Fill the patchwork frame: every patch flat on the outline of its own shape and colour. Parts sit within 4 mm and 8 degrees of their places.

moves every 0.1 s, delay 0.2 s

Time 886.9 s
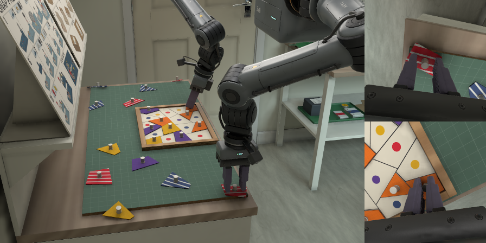C526 R505652590466594505515500599010e484541623 L534655466500600500402500482030e587547432

R500500500500500500512 L500500500500500500470
hold
hold
hold
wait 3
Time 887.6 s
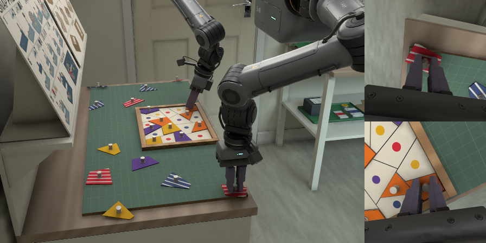C526 R505652590466594505515500599022e484541623 L534655466500600500402500482011e587547432

hold
R500498500 L500495500
R500493500 L500488500
R500489501 L500481500
R499487501500501500500 L499477502
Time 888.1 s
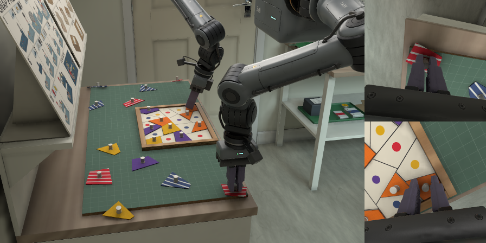C526 R505651590466594505515500599022e484540623 L534653466500600500402500482010e588547431

R496488505500503499500 L495479509501503499500
R490490513500506498500 L487485520501507500500
R480494524499512497508 L477492534500512500500
R471498536498520495500 L469497546500519500500
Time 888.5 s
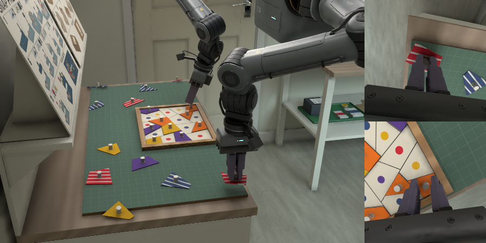C526 R504646592467594506518500598022e483535629 L532644469500600501401500485010e586546431

R464500545497527493500 L464500555500526500500e425494517
R460500550495533492500 L462500558500533500500
R459501551493537492500e523507579 L463501557500536500500
R460503551492538492500e528516572 L464503556500537500500
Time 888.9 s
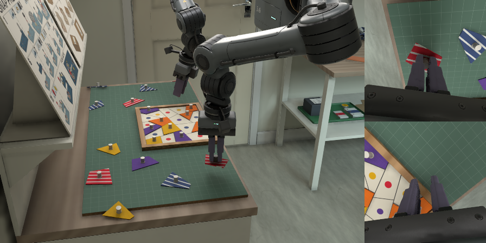C526 R488645611481597512557501582022e486533659 L516642492500600500403500526010e555544439

R461506551492536493500e530521560 L464504556500536500500
R461507550492533495500e528516546 L463506556500532500500
R465507546493528497500e522510531 L466506553500527500500
R472506536495520499500e514504518 L470505546501520500500
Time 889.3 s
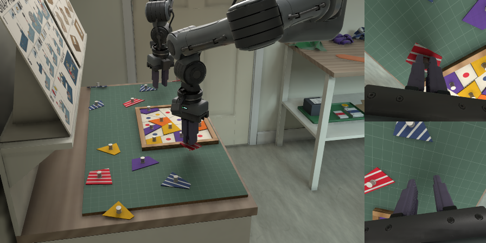C526 R472647631497600507589500545030e498540686 L501644514501600500427501568010e528544458

R481506523497513500500 L478505534501513500500
R489505512498507500500 L488504519500506501500
R496503504 L495502508500502501500
R499501501
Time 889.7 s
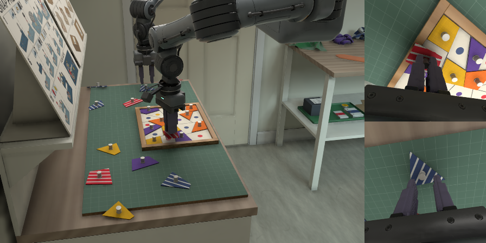C526 R460649645500600500598500518030e502542692 L489647533500600500448500585010e516546473

hold
hold
hold
R501505500 L499506500
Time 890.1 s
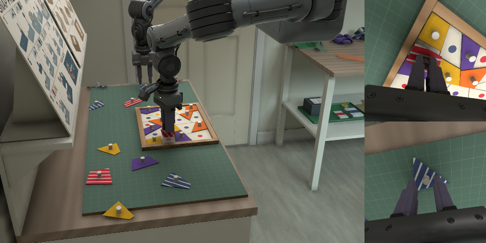C526 R460650645500600500598500518030e502542692 L488647533500600500448500586010e516546473

R501509500 L499511500
R501509500 L500511500500501500500
R501507499 L500508500
R500505499 L500506500
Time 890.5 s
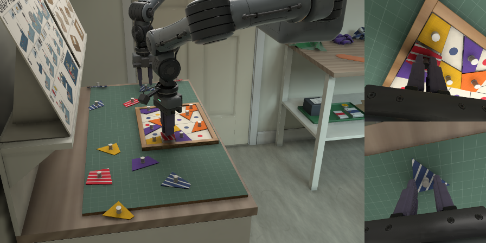C526 R460653645500600500598500518030e502543692 L488650533500600500449500586010e516548474

R500504500 L500505499
L500503499
R500501500
hold
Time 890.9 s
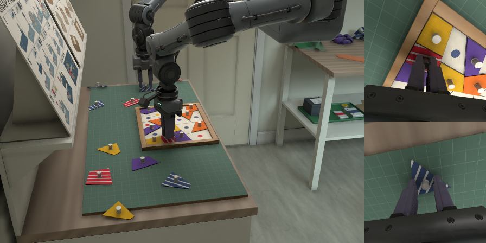C526 R461654645500600500598500518030e501544691 L488653533500600500449500586010e516549474

hold
R500500500500501500470 L500500500500500500512
hold
hold
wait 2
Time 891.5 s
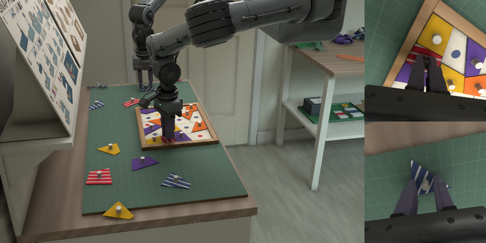C526 R460654645500600500598500517030e501544691 L488653533500600500449500586011e516549474

hold
hold
hold
R500499500
